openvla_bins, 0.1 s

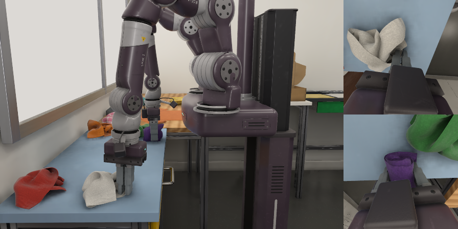R -76 88 1207, 2 98 19, -14 -18 97, 60. L -118 187 730, -4 98 20, 98 8 -17, 8. Base. Camera 1136, -1 -98 -19

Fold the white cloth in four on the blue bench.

128 128 128 128 128 128 162 128 128 128 128 128 128 13 128 128 128
